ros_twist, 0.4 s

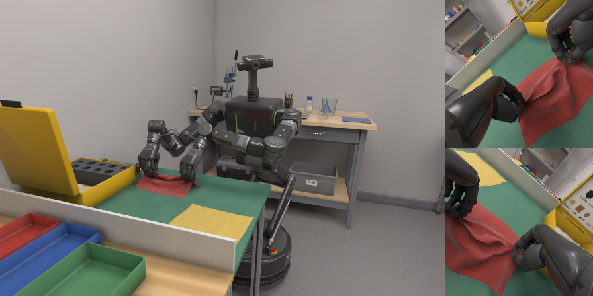R 607 -211 827, 1 8 -100, 94 34 4, 0, tips 17 37 123, 22 53 126, 3 52 125, -13 47 122, -27 49 109. L 562 -55 827, 5 -7 -100, -100 -3 -4, 0, tips 16 -41 123, 22 -54 125, 4 -53 124, -12 -49 122, -28 -51 109. Base. Camera 1434 680 1307, -81 -51 -29, -54 84 2

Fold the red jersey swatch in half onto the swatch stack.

right_twist: {linear: {x: -0.002, y: 0.001, z: 0.032}, angular: {x: 0.00, y: 0.00, z: 0.00}}
right_gripper: {position: 0.000}
right_thumb: {thumb_x: 0.000, thumb_y: 0.000, thumb_z: 0.000}
right_index: {index_x: 0.000, index_y: 0.000, index_z: 0.000}
right_middle: {middle_x: 0.000, middle_y: 0.000, middle_z: 0.000}
right_ring: {ring_x: 0.000, ring_y: 0.000, ring_z: 0.000}
right_little: {little_x: 0.000, little_y: 0.000, little_z: 0.000}
left_twist: {linear: {x: 0.001, y: 0.000, z: 0.032}, angular: {x: 0.00, y: 0.00, z: 0.00}}
left_gripper: {position: 0.000}
left_thumb: {thumb_x: 0.000, thumb_y: 0.000, thumb_z: 0.000}
left_index: {index_x: -0.002, index_y: 0.003, index_z: 0.001}
left_middle: {middle_x: 0.001, middle_y: 0.003, middle_z: 0.000}
left_ring: {ring_x: 0.000, ring_y: 0.004, ring_z: 0.000}
left_little: {little_x: 0.000, little_y: 0.002, little_z: 0.000}
cmd_vel: {linear: {x: 0.000, y: 0.000}, angular: {z: 0.000}}
